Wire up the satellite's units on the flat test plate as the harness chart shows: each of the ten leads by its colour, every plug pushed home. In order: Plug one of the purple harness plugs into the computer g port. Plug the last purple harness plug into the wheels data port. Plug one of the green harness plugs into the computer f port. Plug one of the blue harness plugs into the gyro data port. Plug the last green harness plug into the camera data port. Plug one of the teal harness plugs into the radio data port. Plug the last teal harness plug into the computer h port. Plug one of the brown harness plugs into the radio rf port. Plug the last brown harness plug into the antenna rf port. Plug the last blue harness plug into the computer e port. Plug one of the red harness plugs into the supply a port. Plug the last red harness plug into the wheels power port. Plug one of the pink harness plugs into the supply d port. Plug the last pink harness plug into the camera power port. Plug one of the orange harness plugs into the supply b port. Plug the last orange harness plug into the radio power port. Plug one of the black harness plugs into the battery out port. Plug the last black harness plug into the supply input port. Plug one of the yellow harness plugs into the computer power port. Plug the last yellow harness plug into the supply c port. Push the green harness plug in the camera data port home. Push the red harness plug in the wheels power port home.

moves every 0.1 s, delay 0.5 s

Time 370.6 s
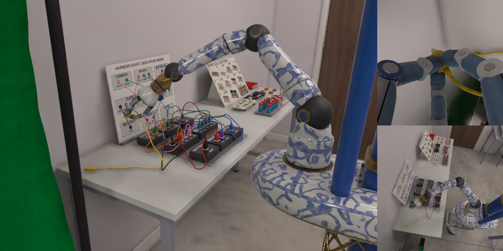C521 R442600547428569506526535410006t500493644i512504646m487504646e561525536

R534501524480519496500
R534502524480519496500
R534502524480519496500i477491485m522492486
R535502526480519496500
R535503525481520495500
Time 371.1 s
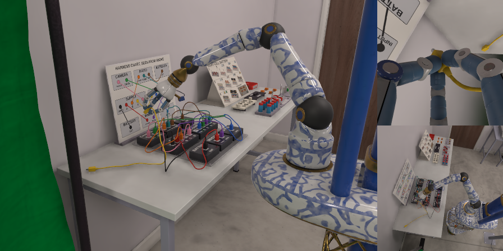C521 R460598559433574502494497400006t500493644i512504646m487504646e576523544

R536505526482520495500
R537507526482520495500
R539510527482520495500
R540515528483520495500
R539521528484519495500
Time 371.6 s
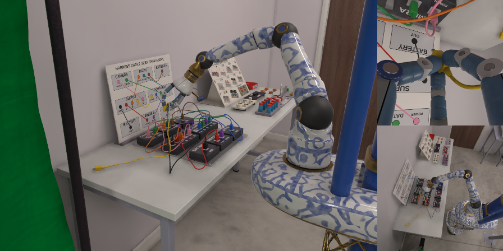C521 R479599572438579497459465416006t500493644i512504646m487504646e589523548

R534528525486517495500
R528532520488515495500
R518533512491512496500
R509531506494509497500
R503526503497505498500i476492485m522493487
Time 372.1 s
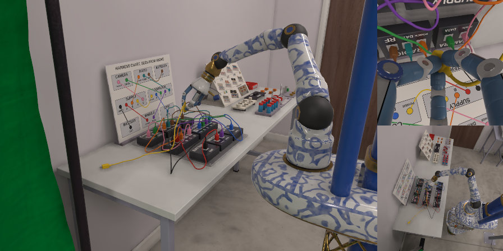C521 R500606587444582493429448453006t500493644i512504646m487504646e598525550

R501520501499502499500i478491486m522490487
R500511500
hold
R500500500
hold
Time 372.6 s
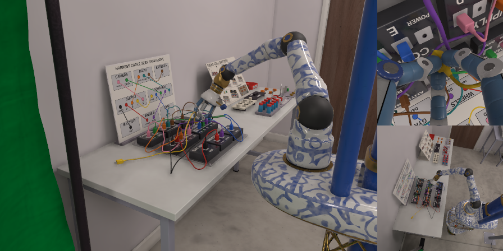C521 R511622595448585490418447480006t500493644i512504646m487504646e601532555

hold
R499501500498499500500
R499502500497497500500
R500502500
R500502499
R500502499
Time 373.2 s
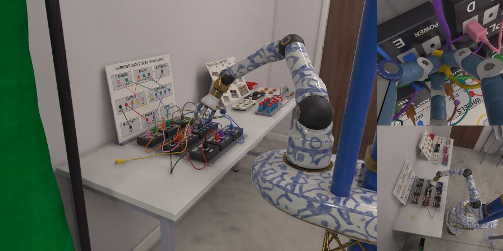C521 R511627595448585491417447481006t500493644i512503646m487504646e600534557

R500503500
R500504500
R500505500
R500507500
R500508500
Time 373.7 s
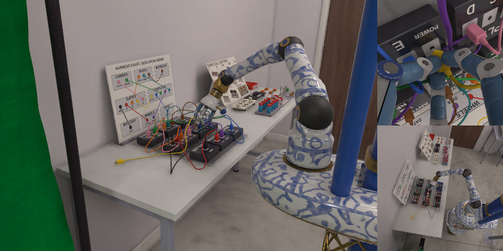C521 R511627595448585487418447480006t500493644i512503646m487504646e600536558

R500509500
R499510500
hold
hold
hold
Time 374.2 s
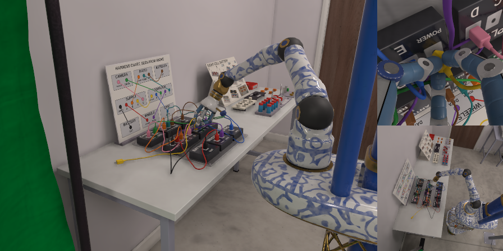C521 R511629595448585487418447480005t500494643i512504646m487505646e599537559

R500503500
R500501501t500503498i484494491m515494491
R500500501t500491502i497501497m502501497
Rt500483503i507507500m493506500
R500500500t500482504i508508501m492507501
R500499500t500486503i508508501m492507502
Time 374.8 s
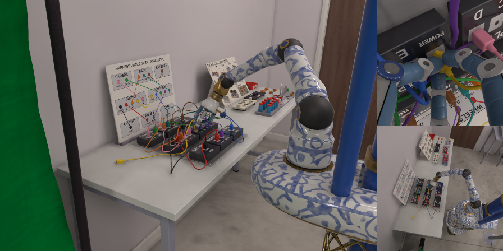C521 R511631595448584487418446480005t500495643i512504646m487505646e599538559

R500498500t500491501i504504500m494505501
R500497500t500493501i501501500m496504501
R500495500
R500492500t500498501
R500487500m499500500
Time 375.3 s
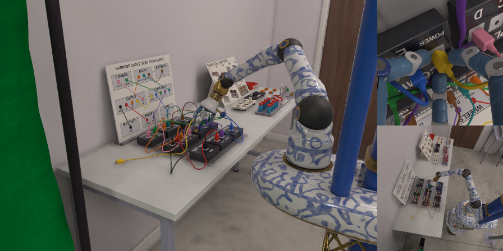C521 R511631595448585487418447480027t500478646i518510646m482510646e599538559

R500483500500500499500t500504500m502498500
R499480500501500495500t500505499
R498477500502500489500
R498472499504500484500m501499500
R498467499505500481500t500501500
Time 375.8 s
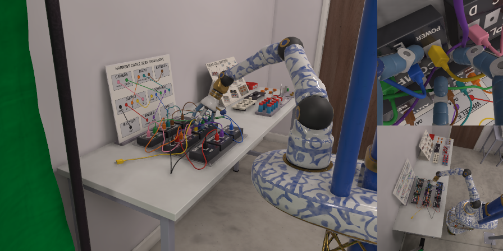C521 R511628595448585487418447481037t500471647i521512647m477514647e599537558

R498464499505500480500
R497465499505500481500
R498469499504500483500
R499476499503500485500
R499487500502500491500
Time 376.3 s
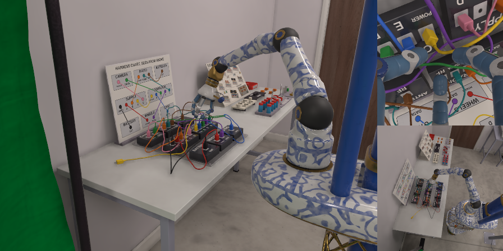C521 R511615595464593491410463479032t500476647i521512647m479512647e592528552

R499496500
hold
hold
hold
hold
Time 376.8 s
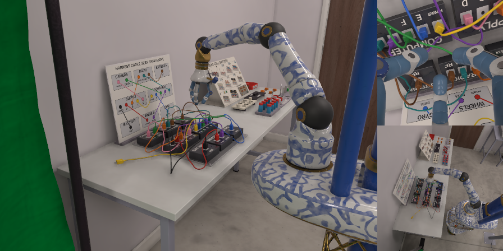C521 R511599595493600498403493477032t500476647i521512647m479512647e577523544

R493496494499504501500
R484493487498509502500
R477494480496514503500
R472498476494519504500
R471500475493522505500
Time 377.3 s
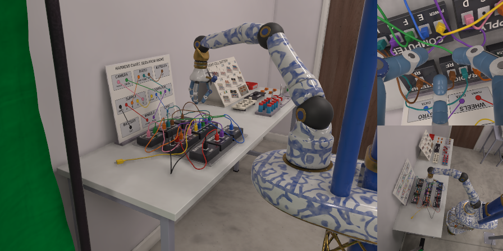C521 R511599595494600498403494477032t500476647i521512647m479512647e575523543

R471500475492524505500
R472499476490525505500
R473500478489525505500
R475500479489525504500
R477500479489524503500
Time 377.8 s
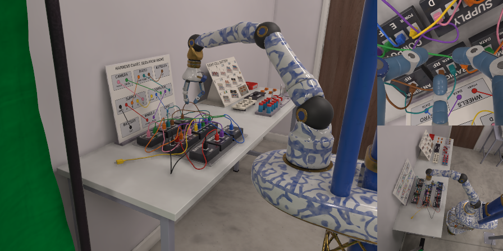C521 R500597585489599494401489502032t500476647i521512647m479512647e571523541

R477500480488524503500
R478500481487524503500
R478500482487524502500
R478501482486523501500
R478502482486523501500
